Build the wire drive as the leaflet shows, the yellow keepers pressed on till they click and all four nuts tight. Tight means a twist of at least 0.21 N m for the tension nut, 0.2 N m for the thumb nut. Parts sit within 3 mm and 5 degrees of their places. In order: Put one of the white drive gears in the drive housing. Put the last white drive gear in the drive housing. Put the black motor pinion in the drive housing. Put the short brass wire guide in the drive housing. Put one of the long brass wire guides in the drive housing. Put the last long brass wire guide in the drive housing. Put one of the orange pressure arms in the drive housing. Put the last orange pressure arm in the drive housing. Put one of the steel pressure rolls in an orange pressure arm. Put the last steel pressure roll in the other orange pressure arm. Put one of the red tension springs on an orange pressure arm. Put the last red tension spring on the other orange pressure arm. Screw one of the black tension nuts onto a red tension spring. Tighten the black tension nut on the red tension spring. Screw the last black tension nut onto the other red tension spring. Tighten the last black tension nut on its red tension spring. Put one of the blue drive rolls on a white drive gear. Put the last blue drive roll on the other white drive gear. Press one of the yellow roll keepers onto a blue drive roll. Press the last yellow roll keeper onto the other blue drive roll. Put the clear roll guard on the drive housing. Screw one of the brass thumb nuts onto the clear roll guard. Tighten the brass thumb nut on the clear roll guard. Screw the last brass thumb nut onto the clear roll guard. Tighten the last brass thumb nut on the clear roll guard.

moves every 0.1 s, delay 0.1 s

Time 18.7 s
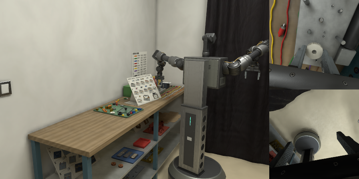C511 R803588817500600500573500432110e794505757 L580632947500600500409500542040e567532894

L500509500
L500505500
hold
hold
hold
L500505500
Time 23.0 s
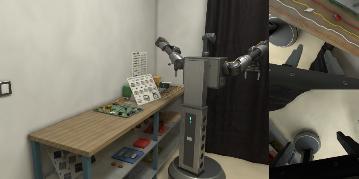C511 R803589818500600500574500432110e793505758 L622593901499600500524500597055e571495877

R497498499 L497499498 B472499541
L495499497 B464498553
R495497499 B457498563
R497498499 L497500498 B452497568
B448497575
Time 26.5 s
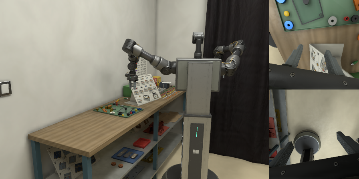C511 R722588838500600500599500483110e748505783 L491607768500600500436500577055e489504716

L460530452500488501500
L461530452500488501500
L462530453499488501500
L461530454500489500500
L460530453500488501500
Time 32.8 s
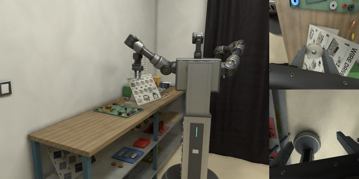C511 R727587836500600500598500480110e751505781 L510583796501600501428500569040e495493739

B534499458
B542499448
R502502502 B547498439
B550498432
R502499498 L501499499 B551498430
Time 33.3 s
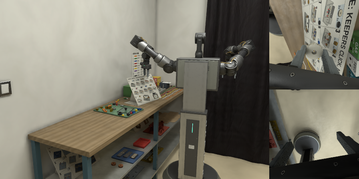C511 R759588834500600500591500459110e770505774 L539583842500600500444500583040e511493789

B549498432
B545498434
B539499444
B531499455
R497498498 B521500469
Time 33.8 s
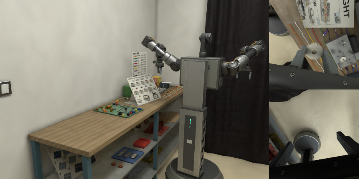C511 R790589825500600500580500440110e787505764 L577583880500600500464500593040e537493834

L497499497 B511500483
R496498499 L496499497
hold
L497500498500500500500
hold
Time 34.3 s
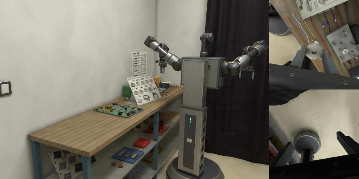C511 R792588823500600500579500438110e789505763 L580583883501600500466500594040e541493839

hold
hold
L500500500
R499499500
hold
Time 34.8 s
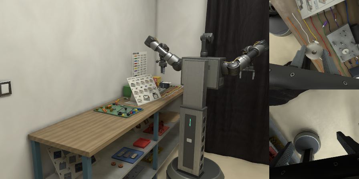C511 R793588823500600500578500438110e789505762 L581583884500600500466500594040e541493839

hold
L499505508500496500500
L497511518500491500500
L494519533500484500500
L492526544500479500500
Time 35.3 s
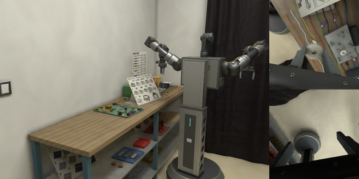C511 R793588822500600500578500438110e788505762 L580586890500600500456500590040e542496845

L491531551500476500500
L491535551500475500500
L491538548501476501500
L492541544501478501500
L493543541501480500500
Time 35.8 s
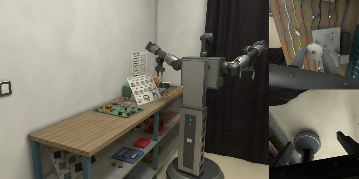C511 R793588823500600500578500438110e789505762 L576604914500600499424500565040e546510866

L493544538501482500500
L494539533501484500500
L496531527502487500500
L498520519502491500500
L499513511501494500500
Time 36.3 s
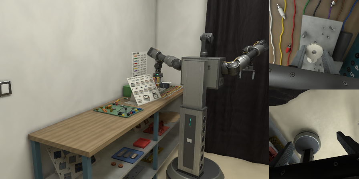C511 R793588823500600500578500438110e788505762 L573622929500600500410500544040e551524878

L500505505
L500502502
hold
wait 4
L501499500
hold
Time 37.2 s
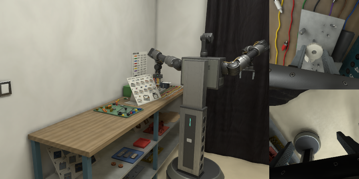C511 R793588823500600500578500438110e788505762 L573623930500600500409500542040e552525879

hold
hold
L500507499
L499515499
L499521499
L500521500
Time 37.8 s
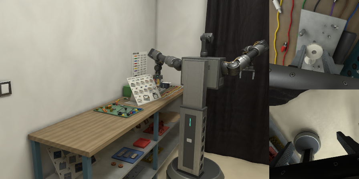C511 R793588823500600500578500438110e788505762 L573628930500600500409500542040e553527880

L500517500
L500512500
L500508500
L500506500
L500504500
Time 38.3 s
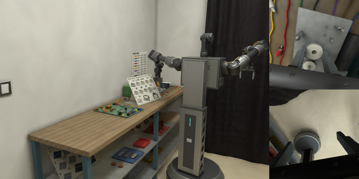C511 R793588823500600500578500438110e788505762 L573634930500600500409500542040e554531881

hold
hold
hold
L500504500
L500510500
L500514500
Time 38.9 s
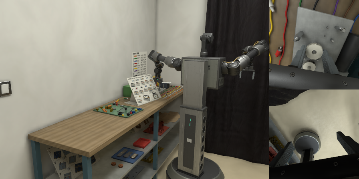C511 R793588823500600500578500438110e788505762 L573636930500600500409500542040e554532882

L500514500
L500511500
L500507500
hold
hold
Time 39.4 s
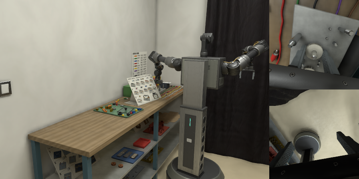C511 R793588823500600500578500438110e788505762 L573641930500600500409500542040e555534883

L500501500
hold
hold
L500501500500500500511
hold
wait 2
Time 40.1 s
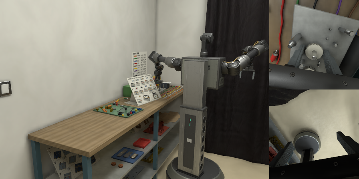C511 R793588823500600500578500438110e788505762 L573641930500600500409500542051e555534883

L500494500
L500484500
L501468499
L502452498500501500500e493476488
L510445491500508500481e494468485
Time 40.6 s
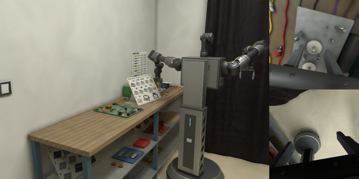C511 R792588823500600500578500438110e788505762 L573630930500600500410500543051e553529880

L521448480500520500500
L531457469500530501500
L537462464499535501500
L539464462499537500500
L540465461499538500500
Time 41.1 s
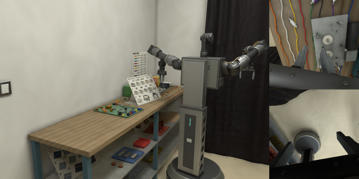C511 R793588823500600500578500438110e788505762 L587609916500600501439499579032e552513873

L539466461499537500500
L538467462499536500500
L535470466499533500500
L530475472499528500500
L522482478499521500500
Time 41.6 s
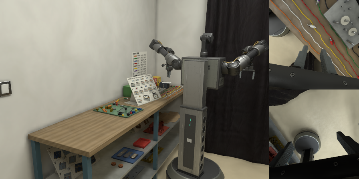C511 R793588823500600500578500438110e788505762 L605593899499600501491499600032e557499868

L515488485499515500500
L509493492499508499500
hold
L501499499499501500500
hold
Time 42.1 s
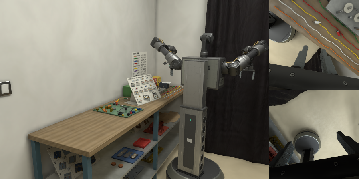C511 R793588823500600500578500438110e788505762 L609590895500600500505500600032e559496866

hold
hold
B495500507
B486500521
R498499500 L498500499 B475499537
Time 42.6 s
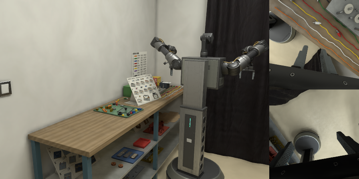C511 R791589824499600500580500440110e787505763 L606590893499600499504501600032e556495863

L495499497501500499500 B466498552
B458497564
R496497498 L496499497 B453497570
R499499500 B449496575
L501499498 B448496575
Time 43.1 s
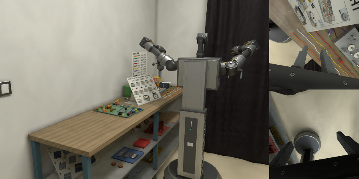C511 R758588835500600500591500459110e769505775 L562590860500600500481500598032e522496820

B449496574
B452497568
B459497560
B465498550
R503502501 B475499536
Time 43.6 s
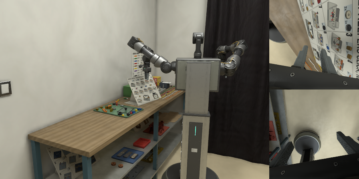C511 R723588838500600500598500482110e748505784 L527590816500600501458500591032e497496768

L503500503 B485499520
R504502502
L503500504
R502502502
hold
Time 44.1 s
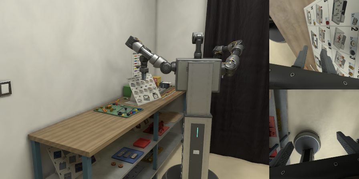C511 R720588838500600500599500485110e746505783 L524590810500600500455500589032e495496760

hold
hold
hold
hold
L495505492500498500500
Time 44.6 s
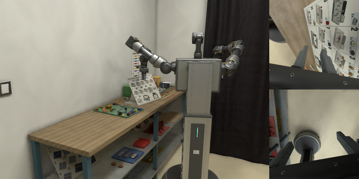C511 R719588838500600500599500485110e746505783 L524590809500600500455500589032e495496760

L489510480500495500500
L480517464500492500500
L473522453500490500500
L471526447500489500500e478526448
L471527447500489500500e488515445
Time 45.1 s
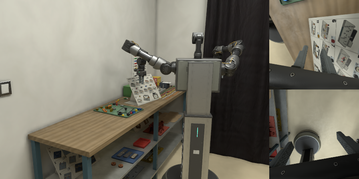C511 R719588838500600500599500485110e746505784 L514598792500600501444500583032e485506743

L471526447500488501500e497504446
L471526446500488501500
L470526446499488500500
L470526446499488500500
L469526446499488500500
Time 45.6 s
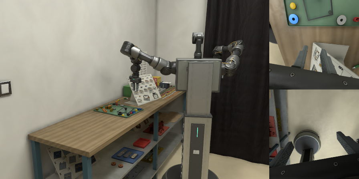C511 R720588838500600500599500485110e746505783 L499612767500600500428500570032e486508717

L470526446500488501500
L471526446500488500500
L471526446500488500500
L470526446499489500500e510513463
L470526446499489501500
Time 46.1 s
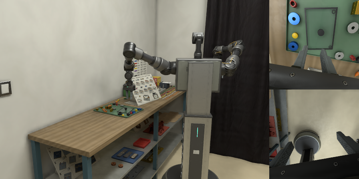C511 R719588838500600500599500485110e746505783 L485625740500600501416500554032e491511697

L470526447500488501500
L471525449500488501500
L475522454500490500500
L479519462500492500500
L485513473500494500500e501504496
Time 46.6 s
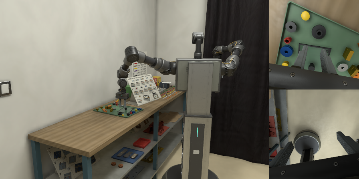C511 R719588838500600500599500485110e746505783 L471637717500600501408500538032e495519684

L491508483499496501500e498498504
L496503492
hold
L500499500500500500500
hold
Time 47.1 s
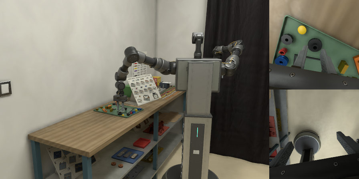C511 R719588838500600500599500485110e746505784 L469639712500600500406500535032e494519685

hold
L498508500
L497516501
L498518501
L499514501
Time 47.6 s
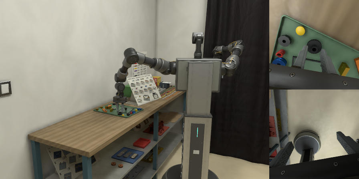C511 R719588838500600500599500485110e746505784 L468644712500600500406500535032e492522686

L500507499
hold
hold
hold
hold
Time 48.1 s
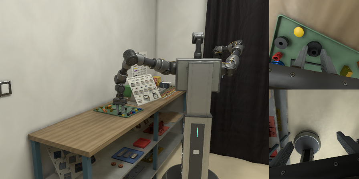C511 R719588838500600500599500485110e746505783 L468645712500600500406500535032e492524686

hold
hold
L499500500
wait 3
L500500500500500500468
hold
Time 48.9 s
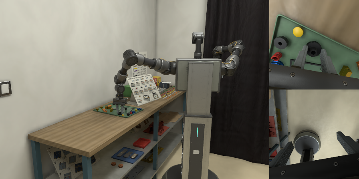C511 R719588838500600500599500485110e746505784 L468646712500600500406500535032e492524686

hold
hold
hold
hold
L500494500
L500484500
